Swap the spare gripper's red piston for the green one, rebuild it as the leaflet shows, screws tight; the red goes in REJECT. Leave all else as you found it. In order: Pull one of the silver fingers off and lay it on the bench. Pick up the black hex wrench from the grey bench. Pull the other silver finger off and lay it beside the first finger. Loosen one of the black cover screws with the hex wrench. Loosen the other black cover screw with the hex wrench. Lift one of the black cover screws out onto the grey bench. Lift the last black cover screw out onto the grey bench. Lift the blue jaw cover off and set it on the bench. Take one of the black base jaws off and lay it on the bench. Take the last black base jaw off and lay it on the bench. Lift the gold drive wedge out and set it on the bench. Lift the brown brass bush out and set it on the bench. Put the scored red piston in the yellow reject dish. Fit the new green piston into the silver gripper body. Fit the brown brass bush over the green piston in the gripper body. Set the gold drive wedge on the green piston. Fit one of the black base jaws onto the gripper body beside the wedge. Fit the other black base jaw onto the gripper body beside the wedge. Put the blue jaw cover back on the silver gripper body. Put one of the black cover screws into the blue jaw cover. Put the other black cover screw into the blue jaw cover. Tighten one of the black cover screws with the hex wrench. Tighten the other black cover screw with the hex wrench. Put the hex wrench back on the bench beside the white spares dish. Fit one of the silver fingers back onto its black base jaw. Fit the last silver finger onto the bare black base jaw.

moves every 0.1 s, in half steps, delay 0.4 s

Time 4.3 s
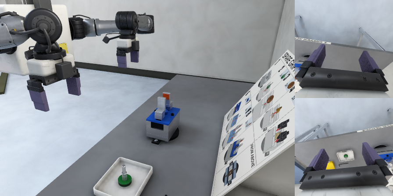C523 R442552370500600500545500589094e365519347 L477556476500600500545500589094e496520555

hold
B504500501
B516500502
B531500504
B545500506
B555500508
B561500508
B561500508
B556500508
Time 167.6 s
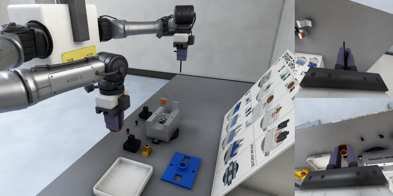C523 R475575384500600500545500590019e415530328 L536552475500600500540500591005e531524554

R593498539
R595502540
R593504539
R578512532
R557522525
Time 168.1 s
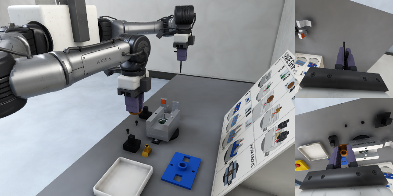C523 R493569392499600500545500589019e435527335 L536552475500600500540500591005e531524554

R530528513
R511526504
hold
hold
hold
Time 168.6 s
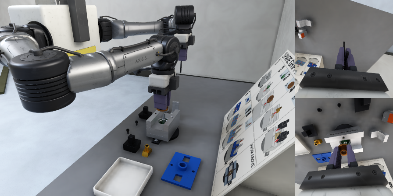C523 R511572399499600500545500590019e449529344 L536552475500600500540500591005e531524554

R501502498
R499506497
R498510499
R500510500e500498500
R502510501
R500510500
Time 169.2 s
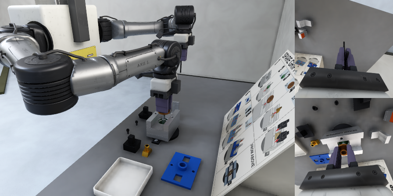C523 R511574399500600500545500590019e450531345 L536552475500600500540500591005e531524554

R500512500
R500512500
R500512500
R500510500
R500510500
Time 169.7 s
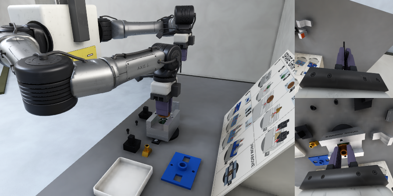C523 R511577399500600500545500590019e450532345 L536552475500600500540500591005e531524554

R500512500
R500512500
R500512500
R500510500
R500510500
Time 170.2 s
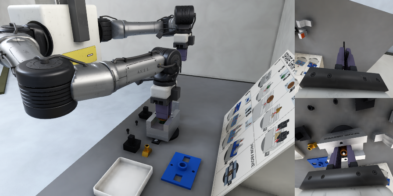C523 R511580399500600500545500590019e450533345 L536552475500600500540500591005e531524554

R500510500
R500508500
hold
hold
R500502500500500500511
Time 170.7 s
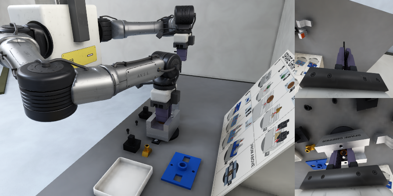C523 R511583399500600500545500590019e450535345 L536552475500600500540500591005e531524554

hold
hold
hold
hold
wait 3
R500476500
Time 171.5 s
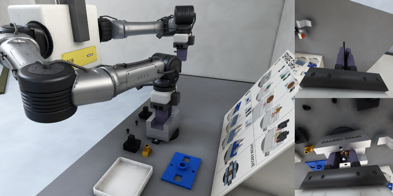C523 R511584399500600500545500590030e450535345 L536552475500600500540500591005e531524554

R498454496500500500495
R491442481
R481446461
R468466437
R457488415e429488456
R451502406e418492454
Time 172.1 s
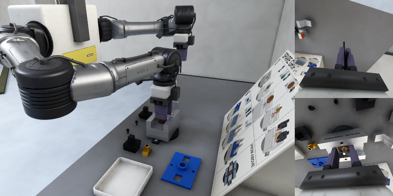C523 R511578398500600500545500590030e450533345 L536552475500600500540500591005e531524554

R453506407e419492459
R465520433
R479532457
R491536483
R499530495
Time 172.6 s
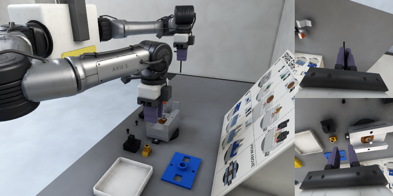C523 R500573377500600500545500590025e431528333 L536552475500600500541500591005e531524554

R502516501
R502506501
hold
R500500500
hold
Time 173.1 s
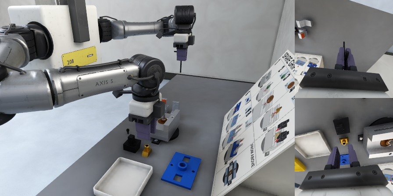C523 R497580371500600500545500590025e426531331 L536552475500600500540500591005e531524554

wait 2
R500514500
R500532500
R500546500
R500546500
R500538500
R500524500
R500512500
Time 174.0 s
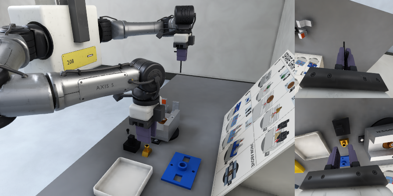C523 R497584371500600500545500590025e426534332 L536552475500600500540500591005e531524554

hold
hold
R500500500500500500475
hold
hold
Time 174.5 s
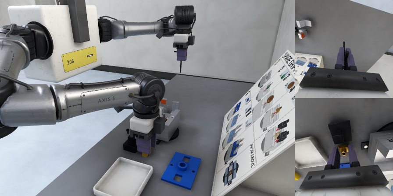C523 R497591371500600500545500590025e426537332 L536552475500600500540500591005e531524554

hold
hold
hold
hold
hold
R500476500
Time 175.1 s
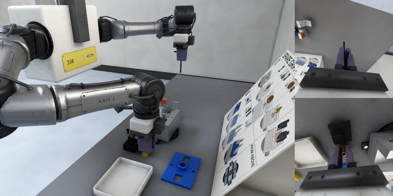C523 R497591371500600500545500590013e426537332 L536552475500600500540500591005e531524554

R500452500
R502424501
R502412504e505458499
R510414518e519456504
R517432533
R528458556
R536474572
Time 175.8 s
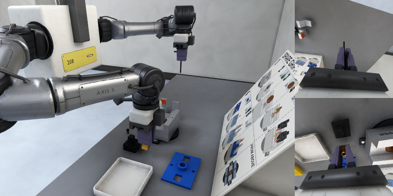C523 R497583372500600500545500590013e426533332 L536552475500600500540500591005e531524554

R544488584
R544498586
R537512575
R528524556
R515528530
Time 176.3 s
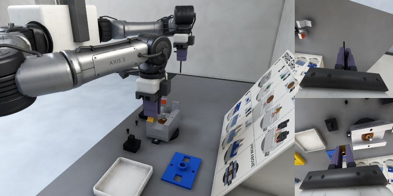C523 R504567384500600500545500590013e440526338 L536552475500600500540500591005e531524554

R506524510
R502514501
hold
hold
hold
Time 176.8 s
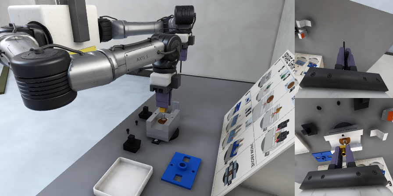C523 R511570399500600500544500590013e450529345 L536552475500600500540500591005e531524554

R498502499
R498506499e500496500
R500510500
R500510500
R500512500
R500512500
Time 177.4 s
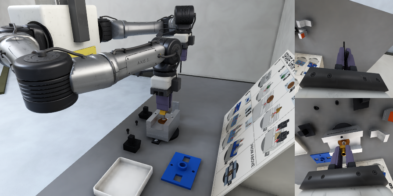C523 R511573399500600500545500590013e450530345 L536552475500600500540500591005e531524554

R500512500
R500512500
R500512500
R500512500
R500508500
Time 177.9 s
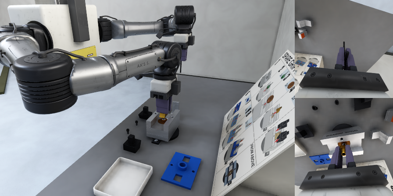C523 R511576399500600500545500590013e450531345 L536552475500600500540500591005e531524554

hold
hold
R500502500500500500512
hold
hold
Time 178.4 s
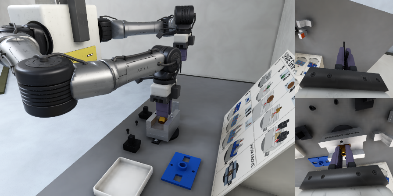C523 R511578399500600500545500590013e450532345 L536552475500600500540500591005e531524554

hold
hold
hold
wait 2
R500480500
R497464505
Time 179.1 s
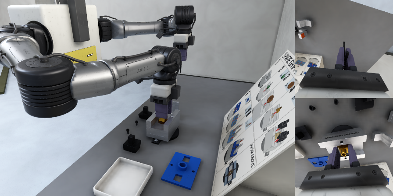C523 R511579399500600500545500590025e450532345 L536552475500600500540500591005e531524554

R487458522
R474468545
R463482566
R457494577
R452500581e528496523
R454502578
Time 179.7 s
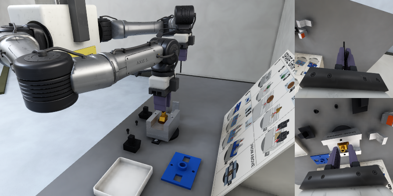C523 R509572402500600500545500590025e451530345 L536552475500600500540500591005e531524554

R465514559
R478528538
R490532517
R497524505
R500514500
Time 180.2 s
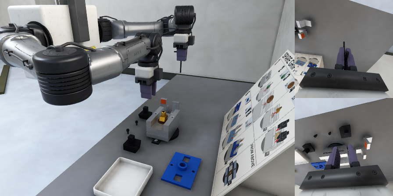C523 R498572422500600500545500590025e458529351 L536552475500600500540500591005e531524554

hold
hold
hold
hold
hold
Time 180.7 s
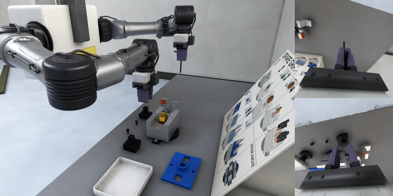C523 R496577425500600500545500590025e459532352 L536552475500600500540500591005e531524554

hold
R500516500
R500532500
R500544500
R500546500
R500538500
R500526500501498498500
R500512500
R500504500500500500500
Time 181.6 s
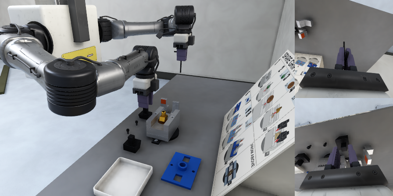C523 R496585425500600500545500590025e458537352 L536552475500600500540500591005e531524554

hold
R500500500500500500475
hold
hold
hold
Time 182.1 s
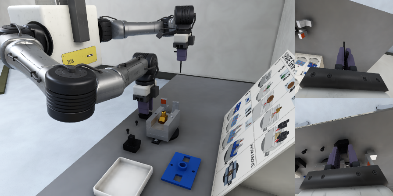C523 R496588425500600500544500590025e458539353 L536552475500600500540500591005e531524554

hold
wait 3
R500476500
R500450500
R504420498
R510408492501500503500
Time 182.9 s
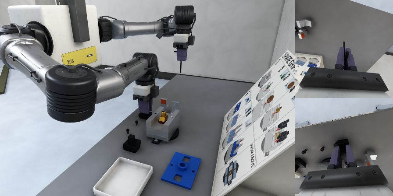C523 R496588425500600500544500590015e458539352 L536552475500600500540500591005e531524554

R521414480501500505500e502446497
R535438467503500506500e497458494
R553462453506500510500
R565484441506500513500
R569498438506502513500
